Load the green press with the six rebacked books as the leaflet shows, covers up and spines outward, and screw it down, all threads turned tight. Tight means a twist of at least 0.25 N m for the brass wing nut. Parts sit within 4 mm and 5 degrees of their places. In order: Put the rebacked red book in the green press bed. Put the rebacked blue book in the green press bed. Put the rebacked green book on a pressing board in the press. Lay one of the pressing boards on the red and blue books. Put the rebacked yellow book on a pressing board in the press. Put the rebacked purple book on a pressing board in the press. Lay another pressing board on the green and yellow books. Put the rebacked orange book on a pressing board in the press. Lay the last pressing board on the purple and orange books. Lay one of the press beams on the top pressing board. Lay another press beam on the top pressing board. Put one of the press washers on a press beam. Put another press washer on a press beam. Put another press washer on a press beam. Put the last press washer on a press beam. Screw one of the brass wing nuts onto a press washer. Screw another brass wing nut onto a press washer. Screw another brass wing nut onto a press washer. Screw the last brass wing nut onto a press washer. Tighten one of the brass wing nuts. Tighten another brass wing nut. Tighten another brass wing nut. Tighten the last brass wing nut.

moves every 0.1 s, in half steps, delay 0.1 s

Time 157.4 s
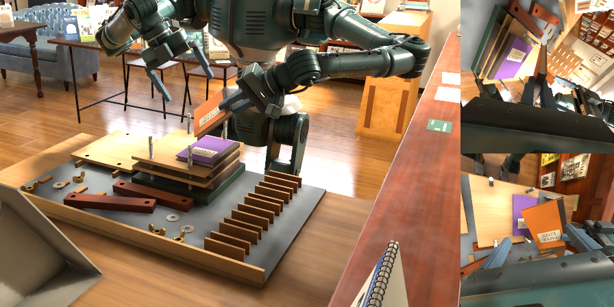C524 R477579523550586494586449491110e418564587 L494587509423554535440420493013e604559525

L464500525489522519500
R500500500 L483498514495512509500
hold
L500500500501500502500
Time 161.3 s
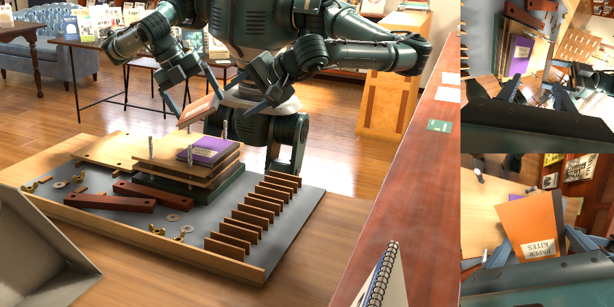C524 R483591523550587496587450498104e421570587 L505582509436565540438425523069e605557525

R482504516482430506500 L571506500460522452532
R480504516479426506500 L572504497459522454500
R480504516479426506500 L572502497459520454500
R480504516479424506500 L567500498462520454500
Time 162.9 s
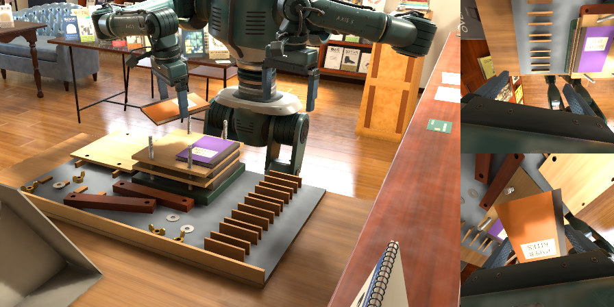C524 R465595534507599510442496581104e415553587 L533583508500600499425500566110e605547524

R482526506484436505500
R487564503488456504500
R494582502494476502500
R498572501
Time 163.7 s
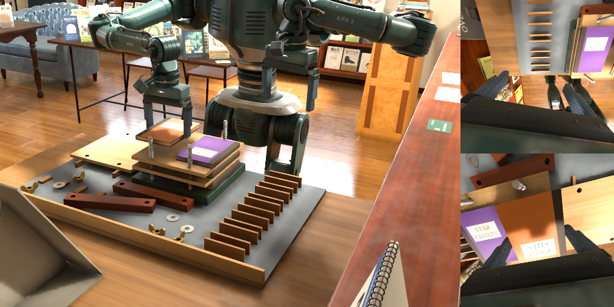C524 R461612535500600499410501544104e411560592 L533583508500600499425500566110e605547524

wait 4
R500498500
hold
hold
R500508500
R500516500
R498524501
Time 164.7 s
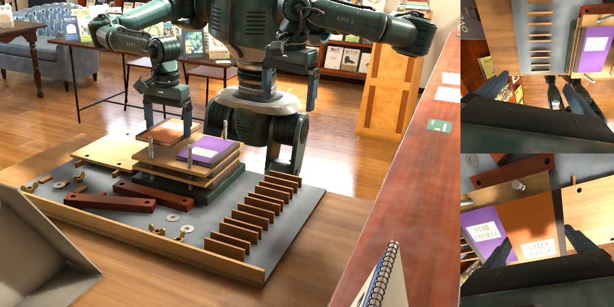C524 R461613535500600499410501545104e411560592 L533583508500600499425500566110e605547524

R498524501
R500524500
R500520500498500501510
R500512500
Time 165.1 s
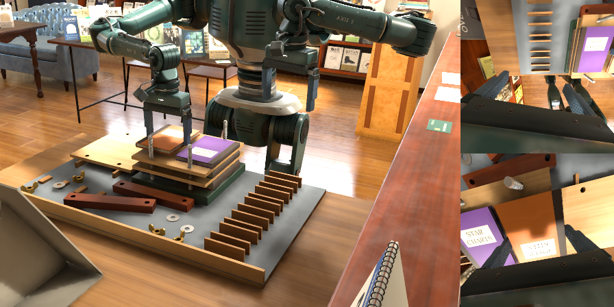C524 R461618535500600499411501545104e411563593 L533583508500600499425500566110e605547524

hold
R500500500
hold
hold
R501494502497500492500
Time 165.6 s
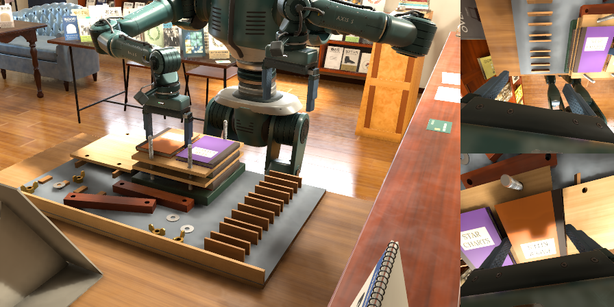C524 R461620535500600499410500545110e412564593 L533583508500600499425500566110e605547524

R504488505493500485500
R505488503493500485500
R510492500496500488500
R513496495
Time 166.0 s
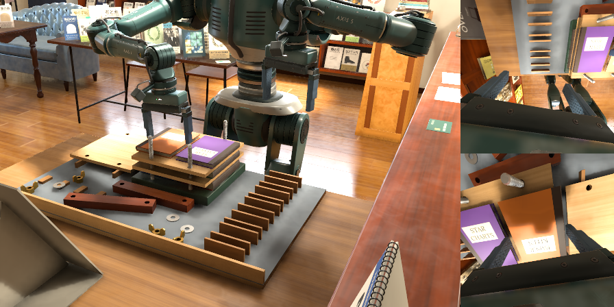C524 R461617535509599495411510544110e409564596 L533583509500600499425500566110e605547524

R512496493
R502484499
R491470505
R491460505
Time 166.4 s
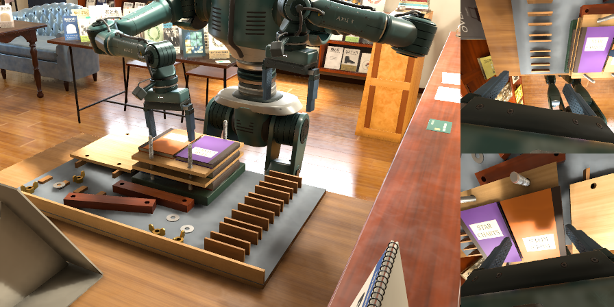C524 R463615535510599494411512544110e409564596 L533583508500600499425500566110e605547524

R497460502
R500472500e496480498
R500490500
hold
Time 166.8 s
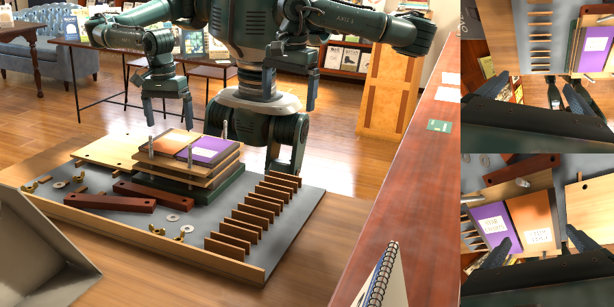C524 R462608535510599494411512544110e408560596 L533583508500600499425500566110e605547524

hold
hold
hold
R500502500
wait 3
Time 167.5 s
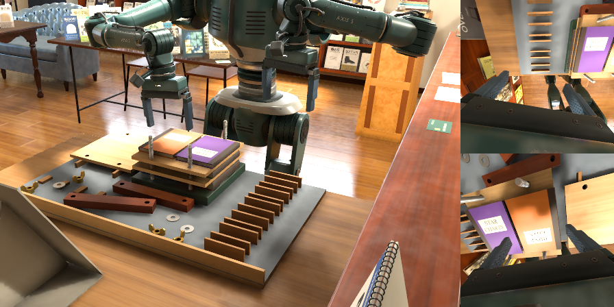C524 R462609535510599495411512544110e408560596 L533583508500600499425500566110e605547524

R492500503502512499460
R485500509502528499460
R474498515505550496460
R463498521506566495460
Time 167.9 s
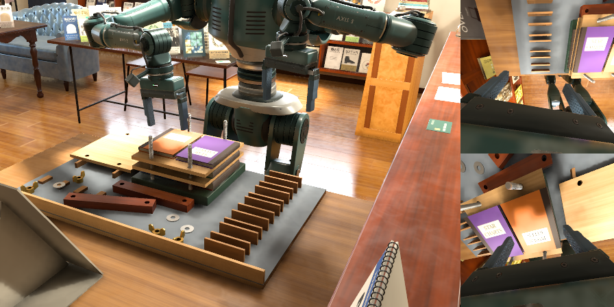C524 R460609537510599494418512556096e407560597 L533583508500600499425500566110e605547524

R457498526508576494460
R454498528508582494460
R453498527507584492460
R453498527505584491460e467500556
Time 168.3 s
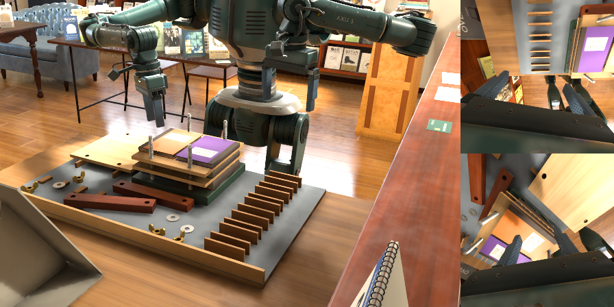C524 R451608542512599493461511592060e401562605 L533583508500600499425500566110e605547524

R453498527503584490462
R451498525501584489500
R451498525501586489500
R451498525501586489500
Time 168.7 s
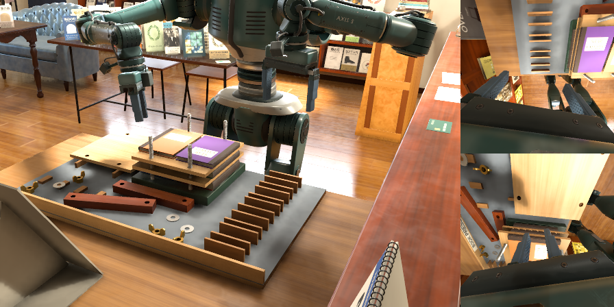C524 R440608547514598487522510597024e395562617 L533583508500600499425500566110e605547524

R451498525501584489500
R450498527501584489500
R450498527501584489500e486492557
R451498525497580492500e487490558
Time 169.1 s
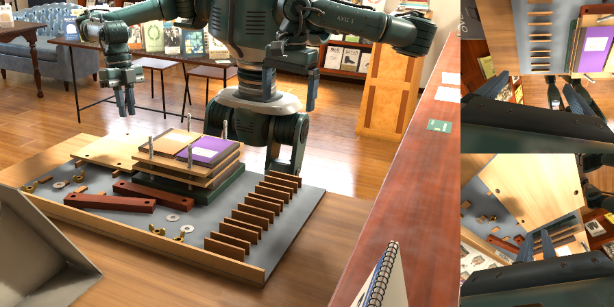C524 R430607553512597479575505566017e391563630 L533583508500600499425500566110e605547524

R459502522485560507500e492492552
R466506519474536525500
R481508515466510544500
R492506509462490555500
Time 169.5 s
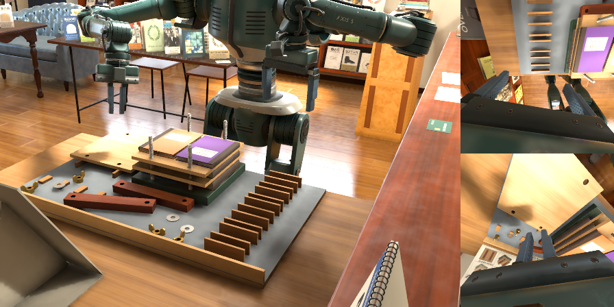C524 R422608557493593464593519532017e389561641 L533583508500600499425500566110e605547524

R498504507463480560500
R498504507462478562500
R499502506461480564500
R502498506461480564500
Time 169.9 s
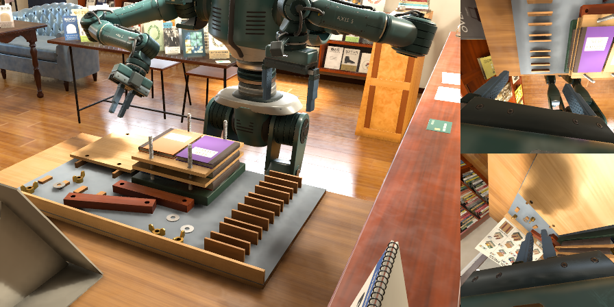C524 R421610559464570438570564532017e390565647 L533583508500600499425500566110e605547524

R503496508460480562500
R505494509461480561500e513530520
R507496509461480561500e511526514
R509494508464480558500
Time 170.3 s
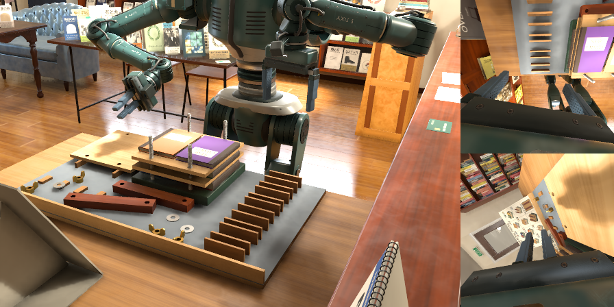C524 R422609561451530418530594516017e392573652 L533583508500600499425500566110e605547524

R509496508472484545500
R508496507481490530500
R505498503490494516500
hold
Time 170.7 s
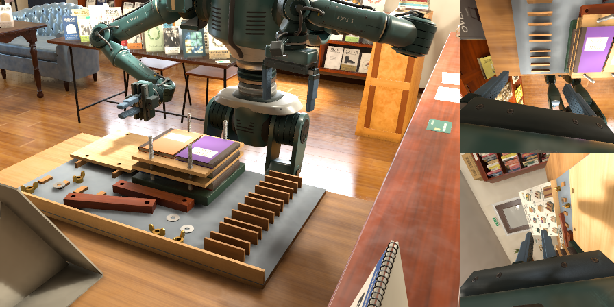C524 R423609562455500411501600500017e394577654 L533583508500600499425500566110e605547524

hold
B498500500
B491500499
B477500498
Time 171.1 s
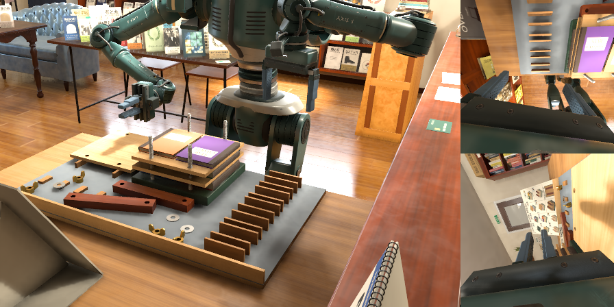C524 R424609563456499410500600499017e395577654 L533583509500600499425500566110e605547524

B461500496
B448500495
B443500494
B445501494
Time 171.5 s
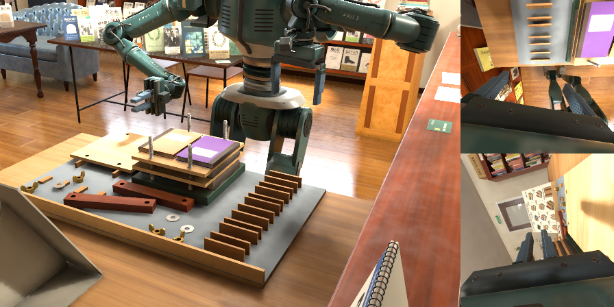C524 R431609579455499411500600499017e402577668 L540583524500600499426500567110e611547536

B453501495
B465500497
B481500498
hold
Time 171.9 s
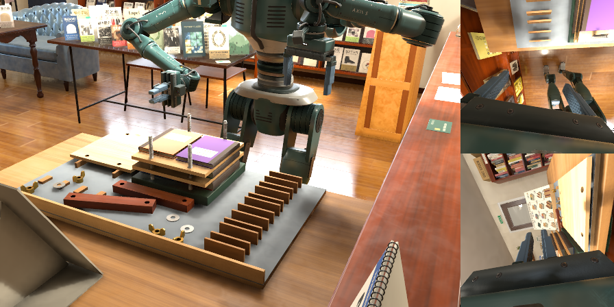C524 R440609596453499411500600499017e413577687 L549583540500600499427500568110e620547552

hold
hold
hold
hold
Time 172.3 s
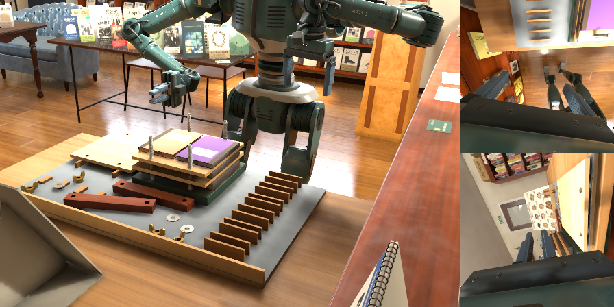C524 R440609596453499412500600499017e414577688 L548583539500600499427500568110e621547553

hold
hold
hold
R500502500
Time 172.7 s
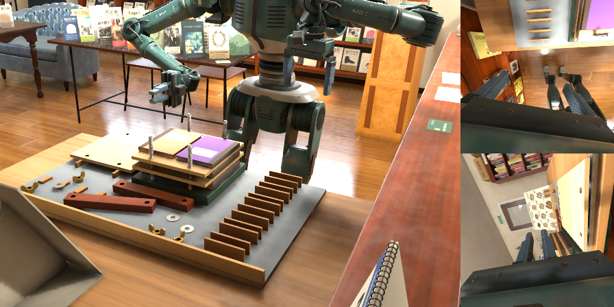C524 R440609596453499412500600499017e414577688 L548583539500600499427500568110e621547553

R498518494
R493538488
R490566480500498500500
R488586474
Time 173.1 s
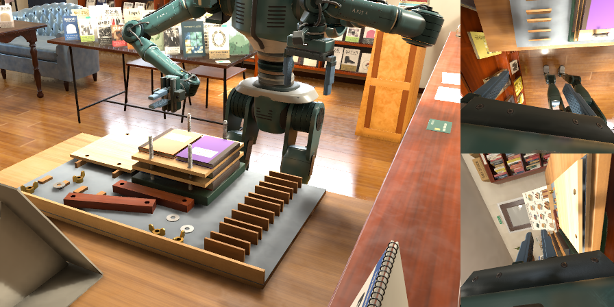C524 R439614594453499412500600499017e414579687 L548583539500600499427500568110e621547553

R485594471500498500500e520538464
R485590471500498500500e520536461
R488570479
R493548488
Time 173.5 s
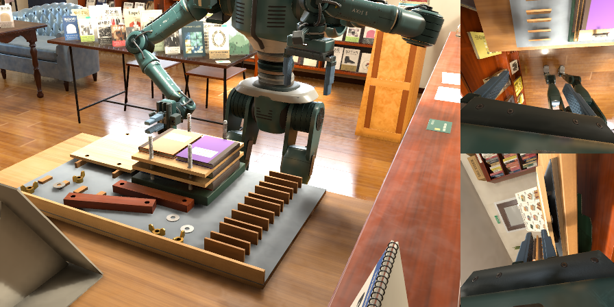C524 R436633588455498411500600498017e418587680 L548583539500600499427500568110e621547553

R498524494
hold
hold
hold
R498500501501498502500
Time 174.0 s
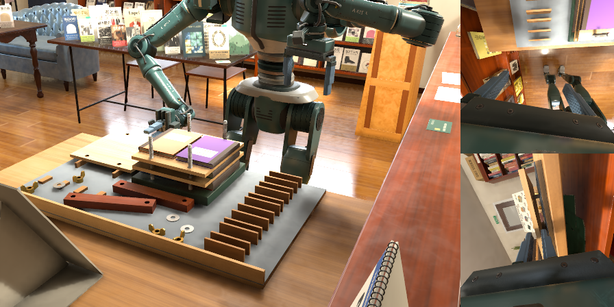C524 R435637587455499411500600499017e421590678 L548583539500600499427500568110e621547553

hold
R500500500500500500500
hold
hold
